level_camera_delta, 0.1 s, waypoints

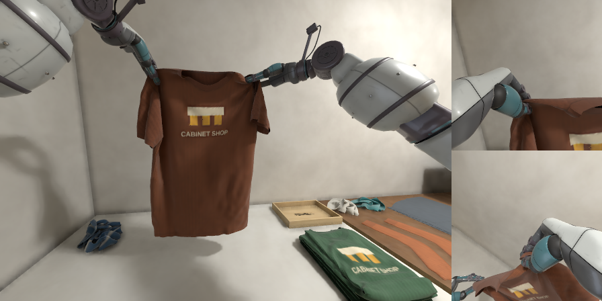R 89 -181 617, -98 20 2, 1 -4 100, 0, tips 20 46 153, 31 61 154, 5 59 153. L -245 -176 570, 28 74 61, 35 51 -78, 0, tips 21 -51 154, 31 -66 156, 6 -64 154. Base. Head -8 8. Camera 565, 0 14 99, 100 0 0

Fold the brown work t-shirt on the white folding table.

R500502501500502500500t506536484i496476489m502491494 L499496503500500499500t505462482i497527488m501510495 B500500500 E500500
